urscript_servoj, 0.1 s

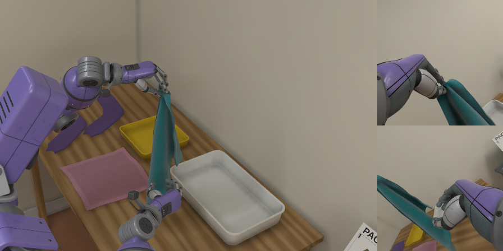R joints 81 71 -50 136 36 -35 130, 503 -97 1130, 30 92 -26, 95 -31 0, 28, tips 15 26 124, 21 68 125, 4 68 125, -12 69 122. L joints 116 26 -37 104 39 -87 36, 602 70 1326, 62 -16 -77, -74 20 -64, 1, tips 15 -38 124, 22 -54 126, 1 -53 127, -12 -48 122. Torso joints 409. Base. Camera -17 -947 2022, 48 67 -57, 83 -55 5
servoj([1.4089, 1.2316, -0.8688, 2.3747, 0.6213, -0.6172, 2.2767]) # right
rq_move(182) # right
set_thumb([0.015, 0.026, 0.124]) # right
set_index([0.021, 0.068, 0.125]) # right
set_middle([0.004, 0.068, 0.125]) # right
set_ring([-0.012, 0.069, 0.122]) # right
servoj([2.0176, 0.4490, -0.6517, 1.8128, 0.6721, -1.5161, 0.6334]) # left
rq_move(253) # left
set_thumb([0.015, -0.038, 0.124]) # left
set_index([0.022, -0.054, 0.126]) # left
set_middle([0.001, -0.053, 0.127]) # left
set_ring([-0.012, -0.048, 0.122]) # left
set_torso([0.409])
set_base([0.000, 0.000, 0.0000])

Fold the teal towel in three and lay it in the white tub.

rq_move(180) # right
set_thumb([0.015, 0.025, 0.124]) # right
rq_move(255) # left
set_thumb([0.020, -0.077, 0.102]) # left
set_index([0.018, -0.028, 0.114]) # left
set_middle([0.005, -0.039, 0.119]) # left
set_ring([-0.012, -0.047, 0.122]) # left
